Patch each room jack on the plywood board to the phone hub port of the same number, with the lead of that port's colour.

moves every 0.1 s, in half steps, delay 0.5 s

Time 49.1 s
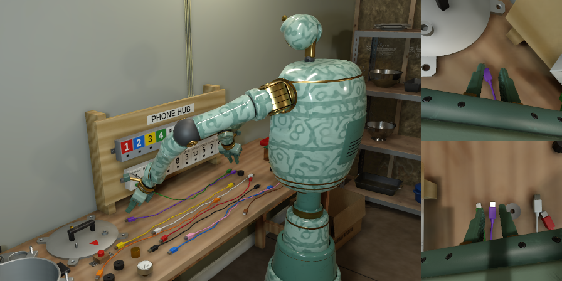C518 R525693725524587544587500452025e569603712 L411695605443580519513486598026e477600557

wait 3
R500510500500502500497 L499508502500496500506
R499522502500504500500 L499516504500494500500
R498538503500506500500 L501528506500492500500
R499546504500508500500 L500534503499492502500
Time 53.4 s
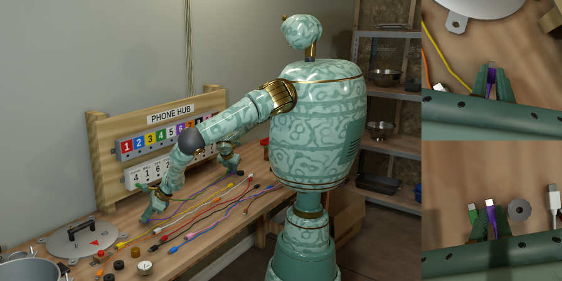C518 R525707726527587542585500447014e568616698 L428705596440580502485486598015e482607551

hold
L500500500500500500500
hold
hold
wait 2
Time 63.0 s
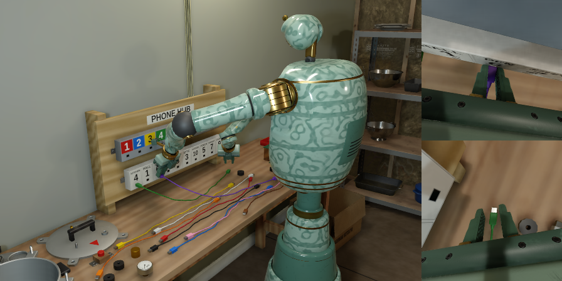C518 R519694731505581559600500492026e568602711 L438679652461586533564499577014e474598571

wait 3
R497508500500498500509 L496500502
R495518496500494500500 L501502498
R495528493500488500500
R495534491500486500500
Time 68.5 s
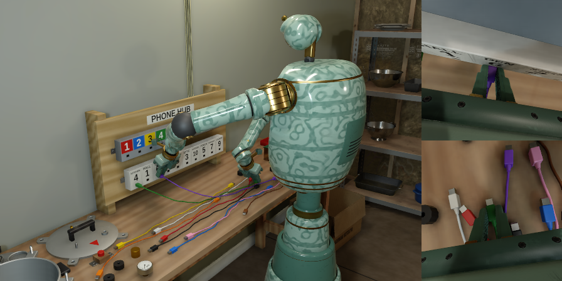C518 R552706696540581543574500432014e571613706 L438679652460585534564499577014e474598570

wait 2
L501498498500500500500
hold
R501498498
hold
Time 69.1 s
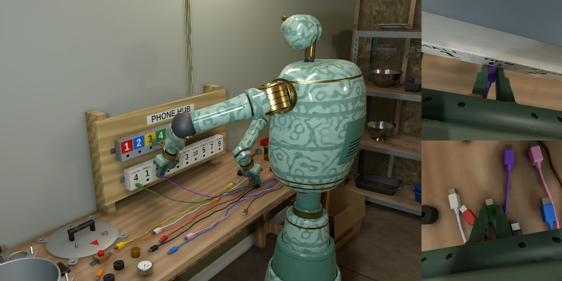C518 R552706696540581543573500432014e571613706 L438679652460585534564499576014e474598570

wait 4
R501500498500500500510 L500498500500500500512
R501500498500500500508
hold
hold
hold
R502492501 L507494495
R502480501500498500500 L514486488498500499500
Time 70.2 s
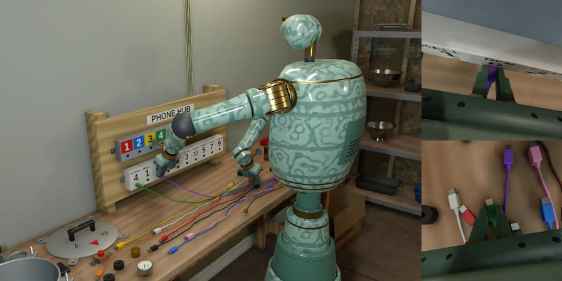C518 R552706695540581543573500432024e571613706 L438679652461585534564499576026e474598570

R502458501499498502500 L531470484498502499500
R502434504498496503500 L551454481500508500500
R510424526495492503500 L576460491500522500500
R524426557492488507500 L601484511498540499500
R536444587488484508500 L620500526498554499500
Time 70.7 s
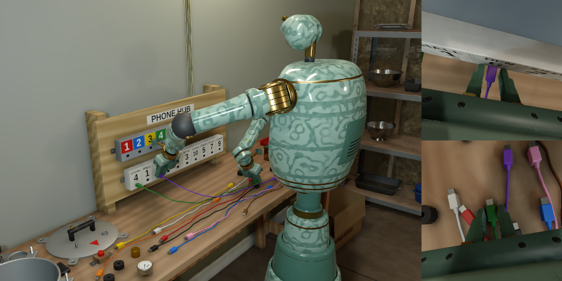C518 R552705696540581543573500432022e570612707 L438678651461585534564499577026e474597568

R542466605488482508500 L631504535498560499500e498498506
R541480602488482508500 L635506539498562499500
R536486587489484507500 L634510543500564500500
R527490565492488504500 L628518551500564500500
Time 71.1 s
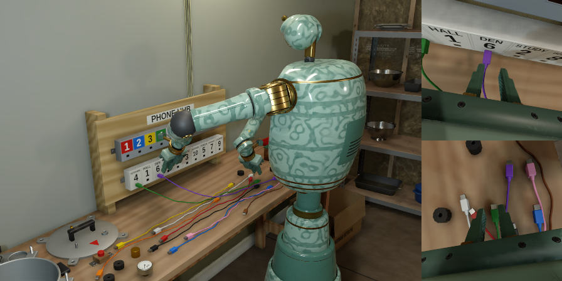C518 R553692699536583543577500436022e574599719 L451670649465586538573499569026e475594561

R518494542496494502500 L618526563498564499500
R508496522499496502500 L610534574498564499500e503512602
R503498510 L599538581500562500500e512508614
R500498503500500500500 L587546577500560500500
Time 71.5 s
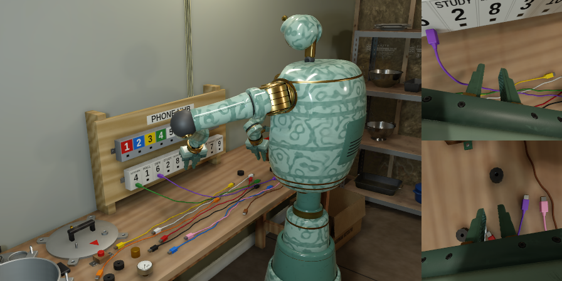C518 R561685720524589539584500446022e592589736 L478671656484586548595500531026e474595566

L574554564500556500500
R501500498 L554558548500548500500
L534558532500538500500
L519548518500528500500
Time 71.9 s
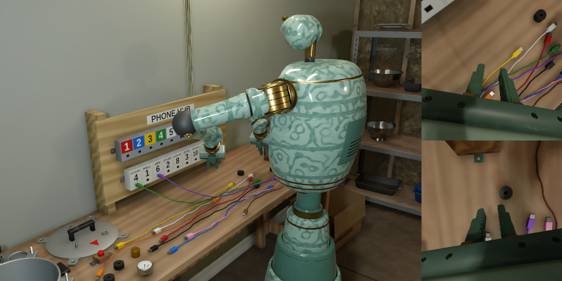C518 R565684728521591537587500451022e597586739 L503678671508586550599500485026e475599586

L512534507500518500500
L506518502502510501500
hold
hold
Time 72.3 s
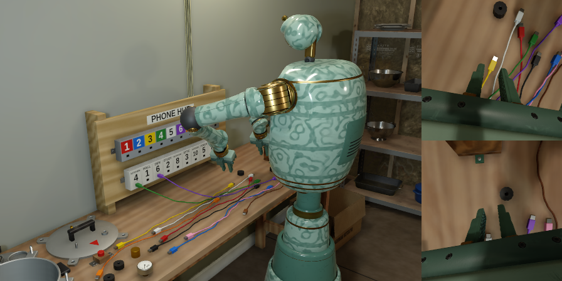C518 R565683728521591537587500451022e597586739 L517689684526587543586500448026e482603605

hold
hold
L500508500
L500520500
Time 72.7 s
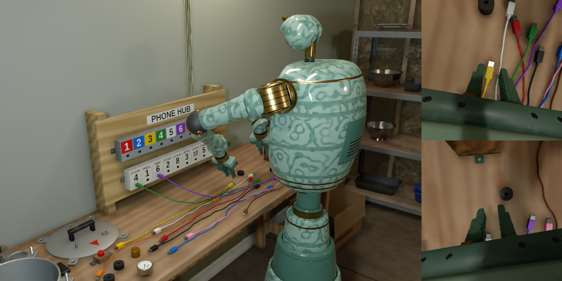C518 R565683728521591537587500451022e597586739 L520696685531586540579500439026e484606607

L500530500
L500536500
L501534498
L500528500
L500522500
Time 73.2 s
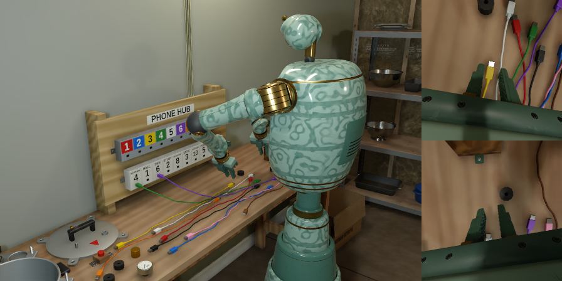C518 R565683728521591537587500451022e597586739 L519697685531587540579500439026e485608607

L501518498
L500510500
hold
hold
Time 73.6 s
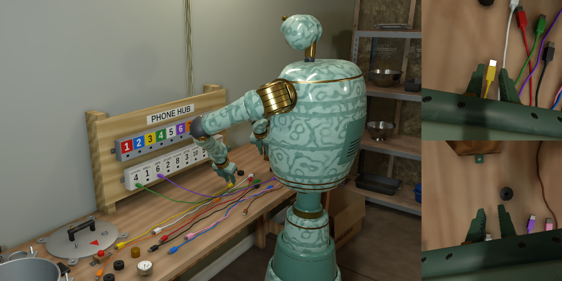C518 R565683728521591537587500451022e597586739 L519704685531586540579500439026e488613608

hold
L500504500499498502474
L500500500
hold
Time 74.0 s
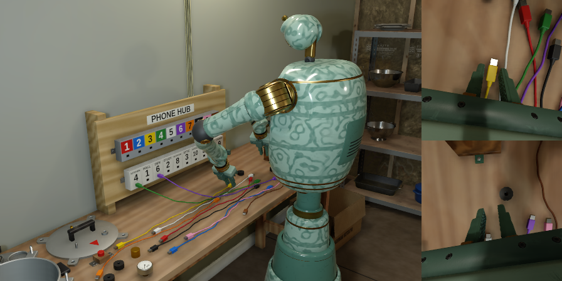C518 R565683728521591537587500451022e597586739 L520707685531586540579500439026e489615608

hold
hold
R500498500500500500503 L497490500502496501500
L497478500500492500500e486474504
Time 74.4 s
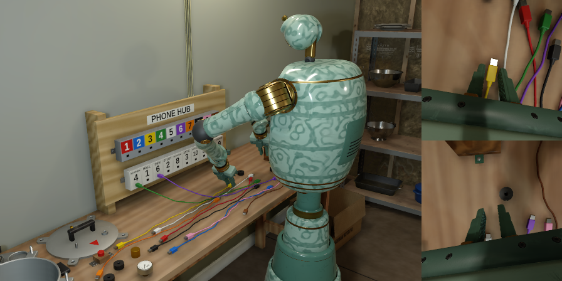C518 R565683728521591537587500451022e597586739 L520707685531587539579499439015e489615608

L497456500500484500500e478456503
R501500498 L497438498500476500500
L489428494500466500500
R500500497 L479430488500456497500
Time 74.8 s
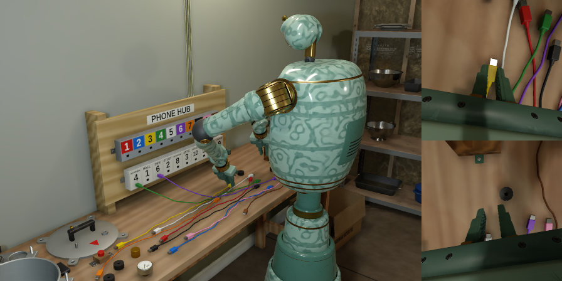C518 R565683728521591537587500451022e597586739 L520707685530587540580500439014e489614608

R492498494500502500500 L462434483501446498500
R483498486501504498500 L447440476500440500500
R468498472504504498500 L440444475500436500500
R454498458504506498500 L439446474501436498500
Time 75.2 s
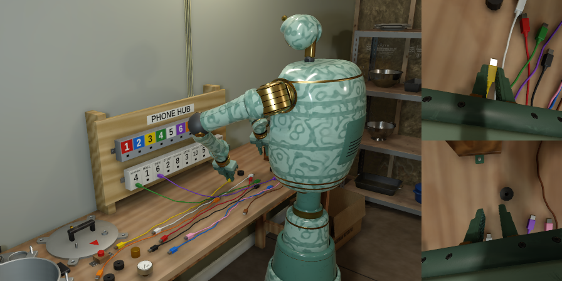C518 R565683728521591537587500451025e597586739 L518697685524587544587501451014e483605606

R439508449505510497500e431528455 L436452477503436500500
R434522445507514495500e428542443 L432462482500436500500
R448540453507512495500 L428482494500436500500
R468548469505510497500 L424502506500438500500
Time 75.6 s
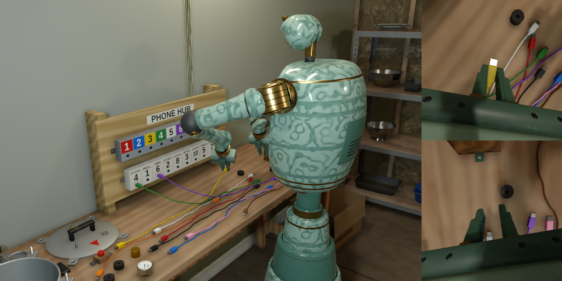C518 R562683726522590537586500449025e593587736 L510683681506587550599500489014e478603594

R484542485503506500500 L429514512502444501500e509512527
R494528495502504501500 L438516514500450503500
R498514499 L445516515499460502500
L455512515500470500500
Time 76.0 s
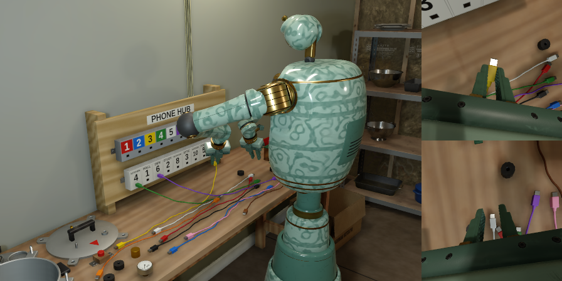C518 R549686715528588539582499442025e579595725 L495673677483586548594499535014e477603588

L465506515502482501500
L476502514502492501500
L488498508
L498498503
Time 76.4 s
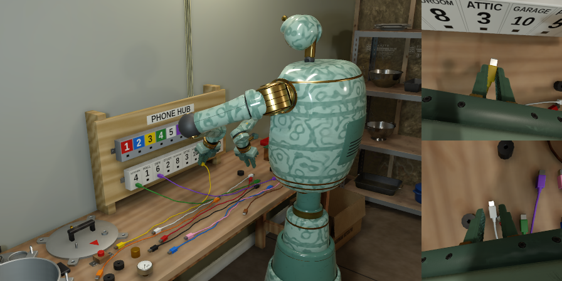C518 R546694712531587539579500438025e576601720 L481677679465586537573500569014e479605594

hold
hold
R503510505500502500495 L493500505
R507524511500506500500 L488500511500500497500
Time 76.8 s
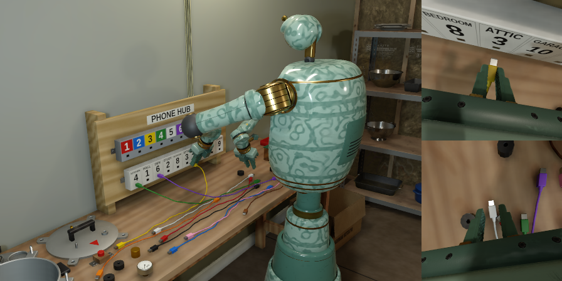C518 R546694712531587539579500439025e576601721 L474678683461586533564500577014e480606597

R508536512500506500500 L488502511
R507542511500506500500 L490504510500500500500
R503540505 L491502508
R498534499 L491500508
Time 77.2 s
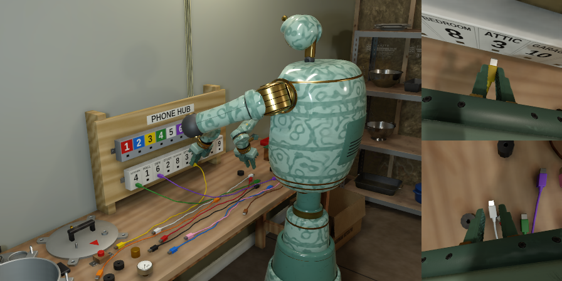C518 R546695713531587539579500438023e576601720 L473678683461586533564500577014e481606598

R493520492 L488498508
R492508488 L486498512
R492502491 L483498515
L480498515
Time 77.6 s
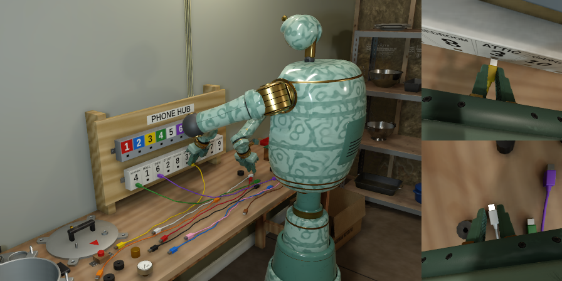C518 R548704715533587538576499435020e577608718 L471679685462586533564499577014e481607600

L479498517
L478498518
L478498518
hold
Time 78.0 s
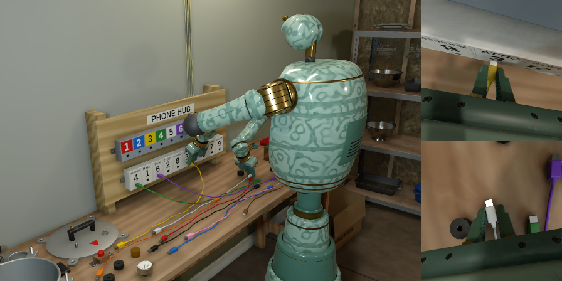C518 R546706713533587538576500435020e576610715 L469679686463587532564499577014e482606601

hold
hold
hold
hold
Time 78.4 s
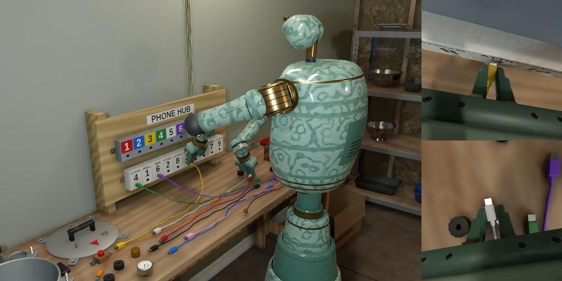C518 R547706712532587538576500435020e576610715 L469679687463588531564499577014e482606602

R496502505
R495504506
R495504506
hold
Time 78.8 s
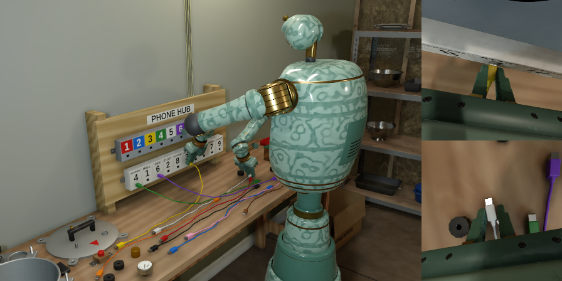C518 R546706713532587538576500435020e576610715 L468679687463587532564499577014e482606602

hold
R497502500500500500479 L492498507
L500498500
R499502502 L501498498e497496495
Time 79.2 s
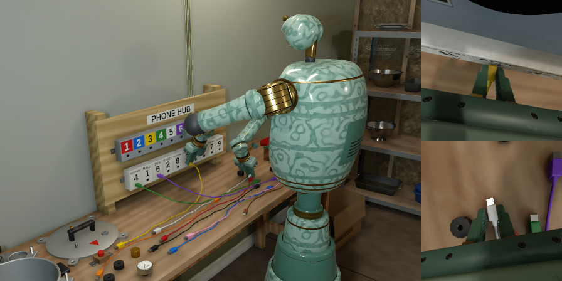C518 R546706713533587538576500435020e576610715 L468679687463587532564499577014e482606602

hold
hold
hold
R502490501500496500500 L500498500502500501512
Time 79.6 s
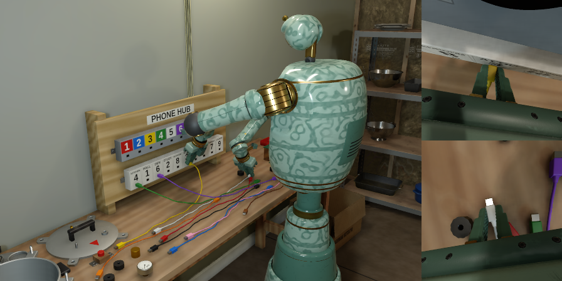C518 R546707713533587538576500435014e576610715 L468679687462587532564499577014e482606601

R502476501500492500500 L501496498
R498454499500484500500 L508490493
R494436498501474498500 L516480487500502500500
R483428492501464498500 L527464476500506500500
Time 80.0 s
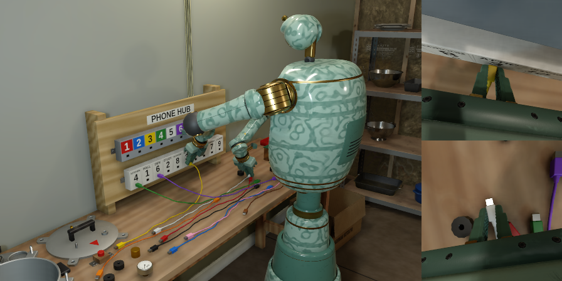C518 R545707714533587538576500435014e576610715 L468679687462586533564499577014e482606601

R471430485501456498500 L539454464500512500500
R454438474500446500500 L546468455500526500500
R442446467500440500500 L548488449498542499500
R435448463500436500500 L555502441498556499500e482484427
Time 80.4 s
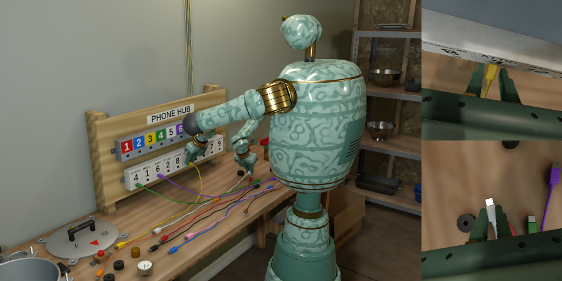C518 R545698713528587542583500445014e575602719 L470677686462586534564499576026e481605600

R432450464500434500500 L558506436498564499500
R429454467500436500500 L559510432498566499500
R430464472500436500500e487472487 L556516432498566499500
R423484485500436500500e493488492 L552528434498568499500
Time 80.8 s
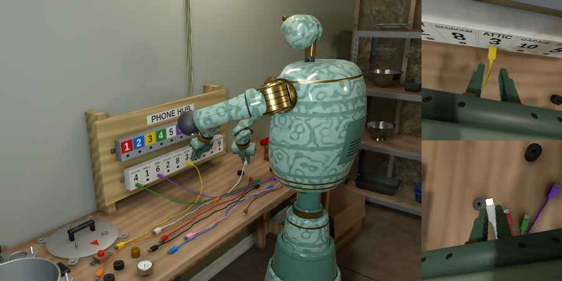C518 R536684709510586549598500480014e570590718 L479670677468586540577499563026e477602588

R417502498500438503500e500504500 L545540436500568500500
R421514506500442503500 L539550439500566500500
R428516510500448503500 L534556445498564499500
R440514511499460502500 L525558459498560499500
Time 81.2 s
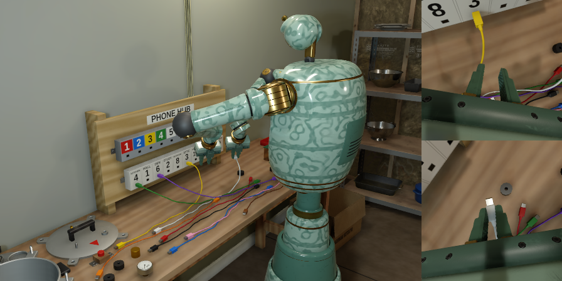C518 R521675701487586549596499528014e566581715 L491672663490586549598500522026e474598572

R449512513499470502500 L516558474500554500500
R462508516499482502500 L508552486500544500500e499506533
R475504516499492502500 L505542491499534502500
R488500508 L505528494500522500500
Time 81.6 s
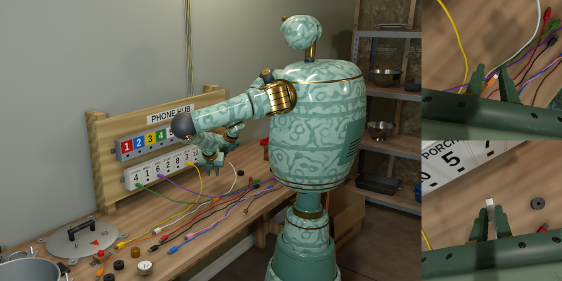C518 R504677702468586540576498565014e565583714 L499682651514587548596500473026e474596565

L502516497500514500500
L501506498
R500500500
hold
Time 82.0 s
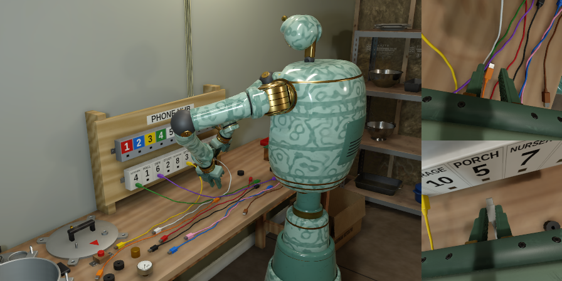C518 R495679705462586534565499576014e566586713 L501693647529587541583499444026e474597572

hold
hold
hold
R501498498
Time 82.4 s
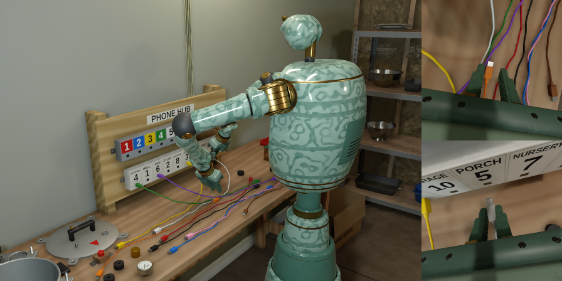C518 R495679705462586534565499576014e566587713 L502696647531587539579499439026e474599573

R504496495
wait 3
R494498508501500498500 L501508498502502501494
R488496516 L500518497
R485494519503502500500 L497530498
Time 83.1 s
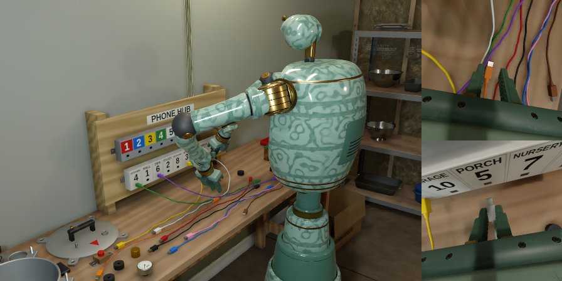C518 R495678705462586534565499576014e565586713 L502696647531587539579499439026e474599573

R486494517 L497536500
R490498513 L498534499
R492500507 L500528500
R493502505 L500522500
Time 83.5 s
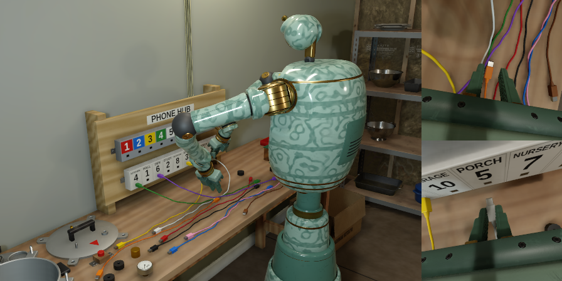C518 R494678706462586534565498576014e565586713 L502697647531587539579500438020e475600573

R495502506 L500516500
R495500506 L501510498
R492500507 L501504498
R488498508
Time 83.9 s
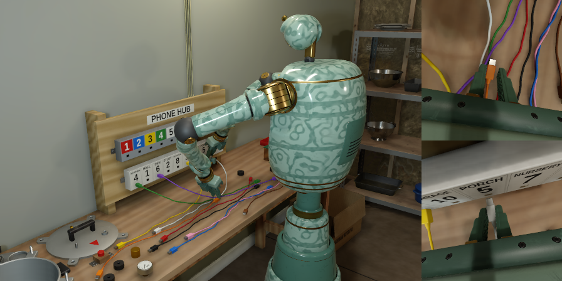C518 R491678709463586535566498576014e565587712 L501704646531586539578500438020e477605574

R486498512
R483498515
R483498515
R481498518
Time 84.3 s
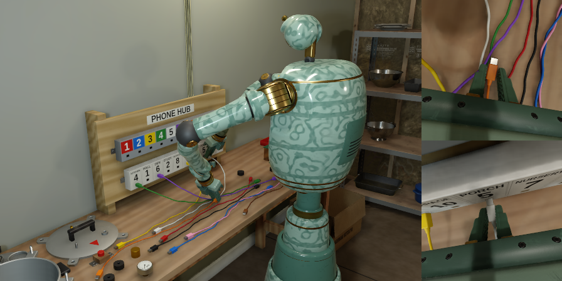C518 R490678710463586535565498576014e564588711 L501707647531586540579500438020e477607575

R478498521
hold
hold
hold
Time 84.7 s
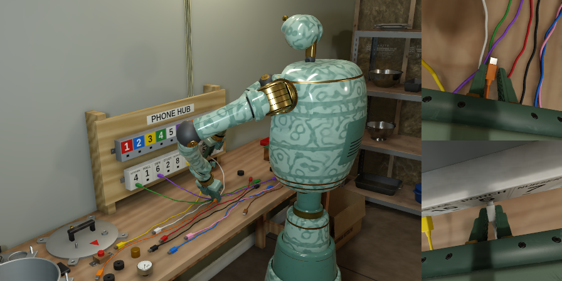C518 R489678711464587534566497575014e564589711 L501707646531586540579501438020e477607575

hold
hold
hold
R492498507 L496502502500502500480
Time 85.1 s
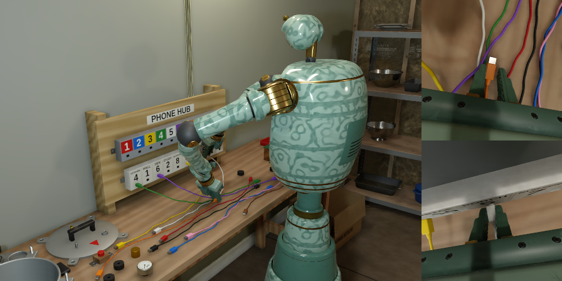C518 R488678712464587534566497575014e564589710 L502707646531586540579501438020e477607575

R499498502
R503498500
hold
hold
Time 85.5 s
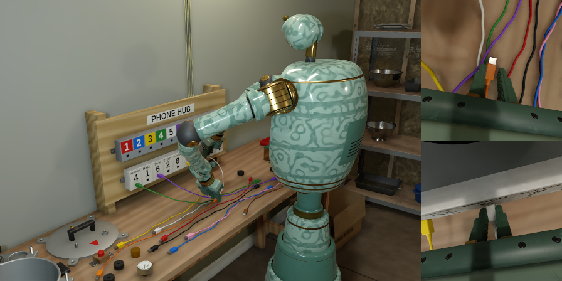C518 R488678712464587534566497575014e564589710 L502707646531586540579501438020e477607575

R500498500500500500512
hold
hold
hold
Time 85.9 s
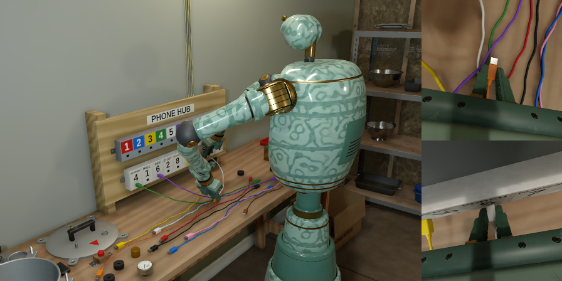C518 R488678712463586535565498576014e564589711 L501707646531586539578500437014e477607575

R501498498 L502500501500498500500
R507490495 L502490501500496500500
R516480490 L502474501500492500500
R532462482 L502450504500486500500
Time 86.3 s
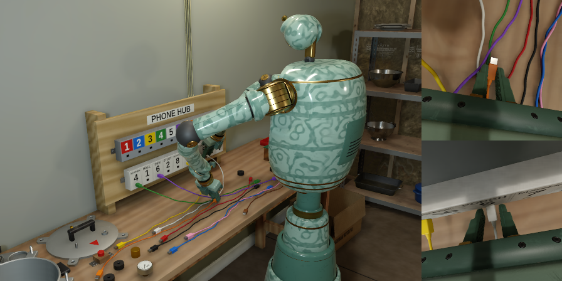C518 R488678712463586535565498576026e564589711 L501707646531586539578501437014e477607575

R551452477 L504432511500476500500e489464476
R582456484498498496500 L511426532498466499500e495480478
R610468493495498493500 L516432554498456499500
R624476502495498493500 L521442580500446500500
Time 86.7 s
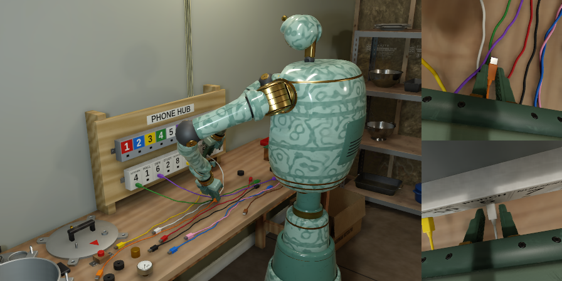C518 R490676711463586535565498576026e565586712 L501704647530587540580501440014e476605574

R627480507495496493500 L524450601503438500500
R629482511495496493500 L525452610503434500500
R627486517493496492500 L527452608502434501500
R627490524493496492500e604492559 L527454608502434501500
